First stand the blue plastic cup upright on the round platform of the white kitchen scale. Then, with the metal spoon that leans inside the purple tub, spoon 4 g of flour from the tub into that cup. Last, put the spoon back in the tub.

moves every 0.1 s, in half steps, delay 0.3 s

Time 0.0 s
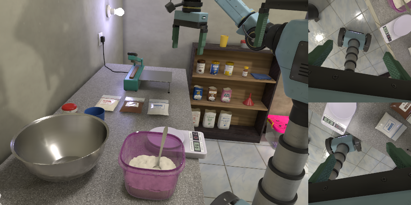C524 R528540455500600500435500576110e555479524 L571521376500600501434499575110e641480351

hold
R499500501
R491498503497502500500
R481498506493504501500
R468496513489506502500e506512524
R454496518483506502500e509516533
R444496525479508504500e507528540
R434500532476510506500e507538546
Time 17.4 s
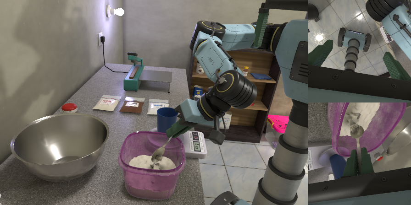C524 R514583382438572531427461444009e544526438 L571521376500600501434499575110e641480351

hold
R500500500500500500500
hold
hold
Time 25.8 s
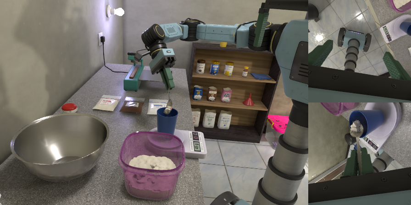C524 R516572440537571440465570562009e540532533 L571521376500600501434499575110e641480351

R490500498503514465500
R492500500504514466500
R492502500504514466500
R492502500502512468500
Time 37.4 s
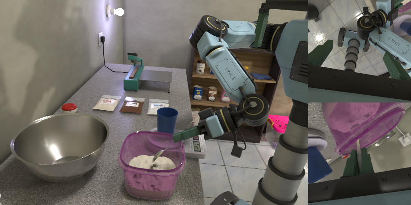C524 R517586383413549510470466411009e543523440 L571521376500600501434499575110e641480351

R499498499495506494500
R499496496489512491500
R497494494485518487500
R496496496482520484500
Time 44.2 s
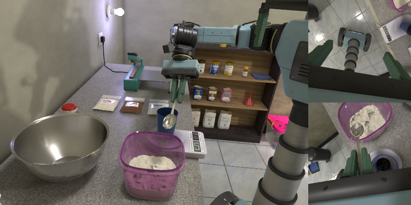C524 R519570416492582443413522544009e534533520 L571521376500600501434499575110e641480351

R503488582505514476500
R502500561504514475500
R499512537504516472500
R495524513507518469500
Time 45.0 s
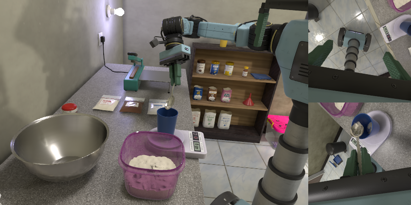C524 R520570439511584447439548563009e543530536 L571521377500600501434499575110e641480351

R493494496505520470500
R493494496505520470500
R493494496504518469500
R493496496504518469500
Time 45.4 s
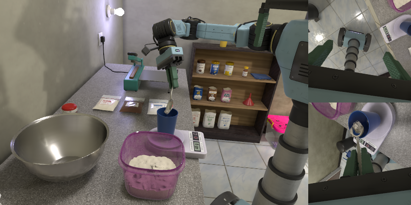C524 R519570438523582447461557572009e540531533 L571521377500600501434499575110e641480351

R490496495505520470500
R490496495505520470500e491500484
R492498497504518469500e493498490
R490498498504518469500
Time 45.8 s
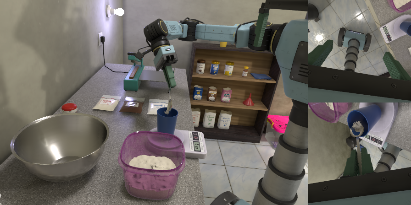C524 R517569437534577446487561578009e538532529 L571521376500600501434499575110e641480351

R490498498505518470500
R489498497505518470500
R490500498504520469500
R490500498504520469500
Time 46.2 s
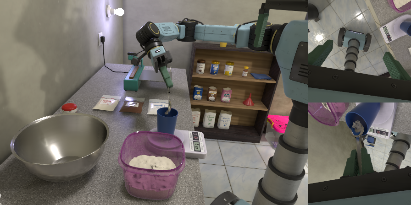C524 R515569437543569443513559580009e537533527 L571521376500600501434499575110e641480352

R490500498505518470500
R490502498505518470500
R492502500504518472500
R493502501504516475500
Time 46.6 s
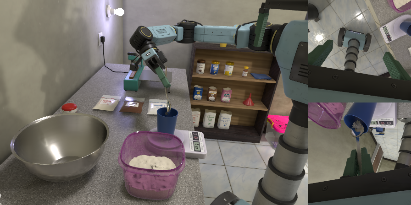C524 R513568436550560438537550578009e536534525 L571521377500600501434499575110e641480352

R493500501503512480500
R494502500502508487500
R497502500500506492500
R500500500
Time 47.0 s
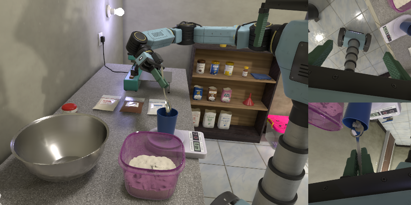C524 R511569436553552433556538574009e536536524 L571521377500600501434499575110e641480352

hold
hold
hold
hold
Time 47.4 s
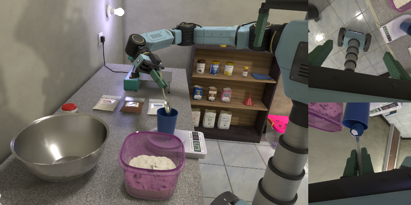C524 R510569436553549431561535572009e536536524 L571521377500600501434499575110e641480352

hold
R500494500500496503500
R500488500501492507500
R501478499500486514500
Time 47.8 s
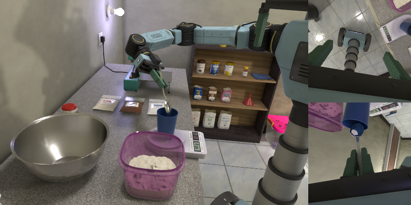C524 R510569436553549431561535572009e536536524 L571521376500600501434499575110e641480352

R501468499498482518500
R500462497498478524500
R500464494498476527500
R501476483498474527500
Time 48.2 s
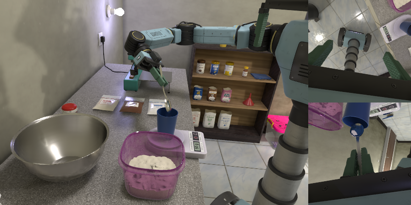C524 R511564436555554436550540577009e535534522 L571521377500600501434499575110e641480352

R500490470499474525500
R498498463498476524500
R500500462496476525500
R501500463498476527500
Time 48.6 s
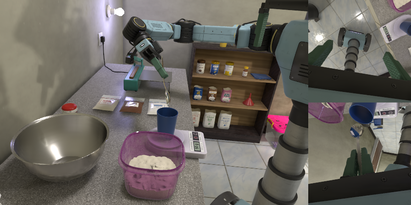C524 R511559433555563445528548583009e532532515 L571521377500600501434499575110e641480352

R501502463498476527500
R500504462498474527500e490486457
R500504462498474527500
R500504465498476527500
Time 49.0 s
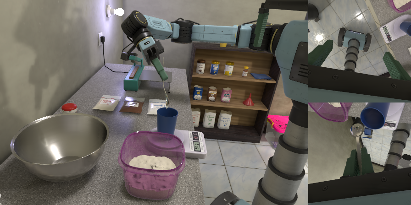C524 R510559424550574455499552585009e529531506 L571521377500600501434499575110e641480352

R501504466498476527500
R501504466496476525500
R500504465498476524500
R500504465499476525500
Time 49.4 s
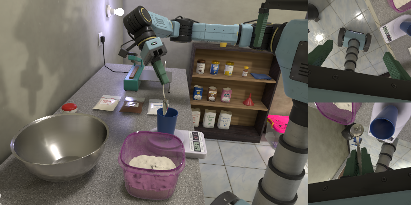C524 R510560416542583463471550582009e527528498 L571521377500600501434499575110e641480351

R501504466498476527500
R501506466498476527500
R500506467498474527500
R500506467496474525500
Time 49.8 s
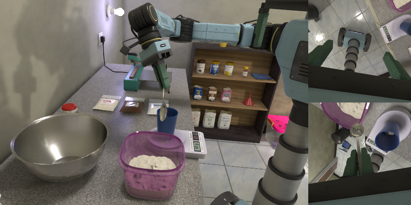C524 R510561409533589469450544575009e527527490 L571521376500600501434499575110e641480351

R500506467496476525500
R500508467498476527500
R498508469498476527500e501488475
R500508467498476527500
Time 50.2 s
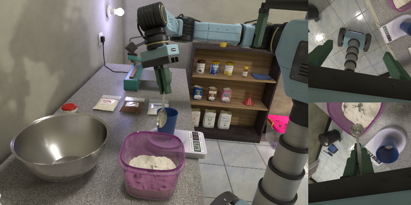C524 R510562401518594473427532560009e527526484 L571521376500600501434499575110e641480351

R498506469498474527500
R498508469498474524500
R497512470498476524500
R498532477498480521500
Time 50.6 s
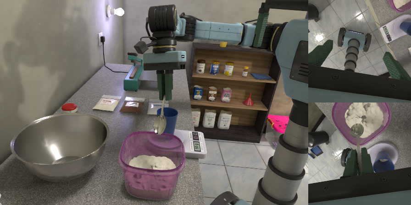C524 R510564395505596474413517546009e527524479 L571521377500600501434499575110e641480351

R500554489498486516500
R501572499498492510500
R501580507
R501576510e499528517
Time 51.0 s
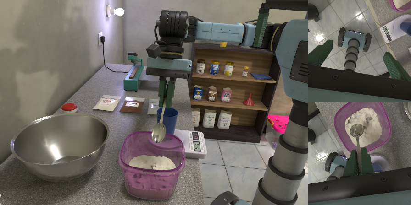C524 R509571389493596473404501529009e528527477 L571521376500600501434499575110e641480351

R501566507
R500552497497500500500
R497542491494500500500
R497538491491500503500
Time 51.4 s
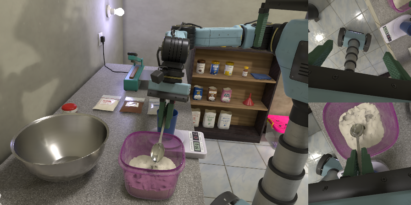C524 R509586390491596472404499528009e527534479 L571521376500600501434499575110e641480351

R499536493489500502500
R499530493489500502500
R499524493
R499516496
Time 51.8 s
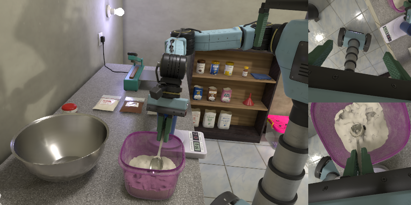C524 R509597389490594466404500528009e528539480 L571521376500600501434499575110e641480351

R500506497500500500516
R500500500
hold
hold
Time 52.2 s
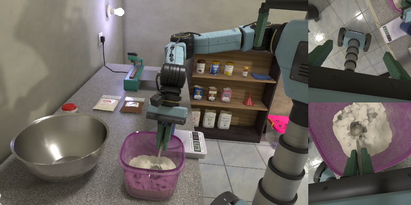C524 R509600388489593464404500528013e528541481 L571521376500600501434499575110e641480351

hold
hold
hold
hold
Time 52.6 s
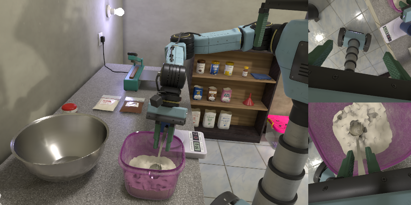C524 R509600388490593464404500528025e528541481 L571521376500600501434499575110e641480351

hold
hold
hold
hold
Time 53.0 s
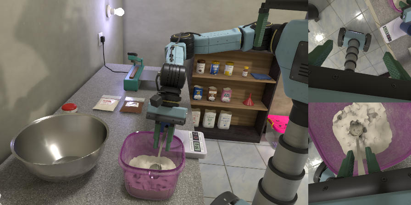C524 R509600388489593464404500528025e528541481 L571521376500600501434499575110e641480351

R501490501
R501476504
R501456507
R502442511500500500540
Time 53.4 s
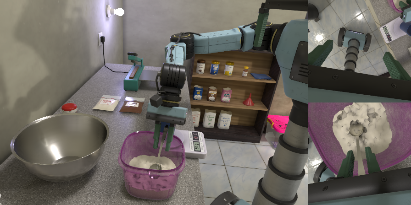C524 R509600388490593464404500528025e528541481 L571521376500600501434499575110e641480351

R504434516500500500540e495466518
R505430520500500500538e495462518
R508424526
R510418531
